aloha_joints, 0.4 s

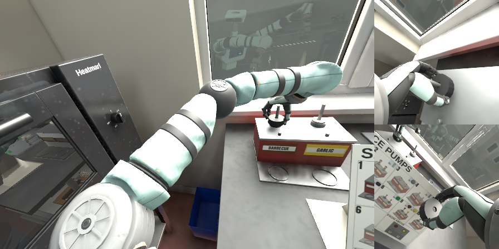R joints 116 71 -82 75 133 -77 18, 632 -240 296, 0 1 -100, 83 56 0, 47, tips 13 9 105, 19 69 105, 6 69 105. L joints 110 42 -95 50 120 -122 153, 677 283 158, 1 -1 -100, -11 -99 1, 52, tips 11 -6 104, 20 -71 106, 5 -70 106. Torso joints 180. Base. Head 54 26. Camera 160 73 497, 43 72 -54, 79 -59 -17
[1.912, 0.739, -1.662, 0.874, 2.087, -2.127, 2.674, 0.65, 0.011, -0.006, 0.104, 0.020, -0.071, 0.106, 0.005, -0.070, 0.106, 2.016, 1.240, -1.440, 1.309, 2.329, -1.345, 0.315, 0.58, 0.013, 0.009, 0.105, 0.019, 0.069, 0.105, 0.006, 0.069, 0.105, 0.180, 0.000, 0.000, 0.000, 0.938, 0.455]

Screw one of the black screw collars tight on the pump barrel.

[1.913, 0.624, -1.691, 0.654, 2.209, -2.248, 2.793, 0.59, 0.013, -0.008, 0.104, 0.020, -0.066, 0.106, 0.006, -0.067, 0.105, 2.017, 1.244, -1.439, 1.312, 2.330, -1.345, 0.315, 0.40, 0.014, 0.029, 0.102, 0.018, 0.059, 0.104, 0.006, 0.058, 0.103, 0.180, 0.000, 0.000, 0.000, 0.938, 0.454]
